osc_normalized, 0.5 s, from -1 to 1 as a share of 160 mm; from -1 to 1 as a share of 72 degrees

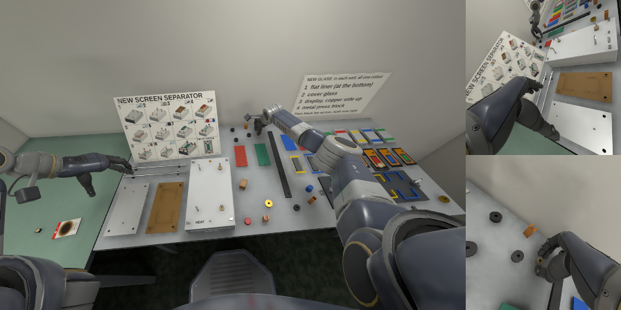R 739 -213 20, 0 0 -100, 100 0 0, 22, tips 15 28 125, 23 64 126, 6 65 125, -10 40 66, -22 39 60. L 391 360 173, 0 0 -100, -64 77 0, 96, tips 15 12 123, 21 -106 124, 4 -106 125, -13 -107 122, -28 -104 102. Base. Head -6 52. Camera 109 -7 623, 62 -6 -79, -10 -99 0

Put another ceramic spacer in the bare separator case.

[-0.002, -0.003, -0.019, 0.000, 0.000, 0.000, 1.00, 0.000, 0.025, -0.005, 0.000, -0.035, 0.001, -0.001, -0.024, -0.005, 0.000, 0.000, 0.000, 0.000, 0.000, 0.000, 0.000, 0.000, 0.000, 0.000, 0.000, 0.000, -1.00, 0.000, 0.000, 0.000, 0.000, 0.000, 0.000, 0.000, 0.000, 0.000, 0.000, 0.000, 0.000, 0.000, 0.000, 0.000, 0.000, 0.000, 0.000, 0.000, 0.000]
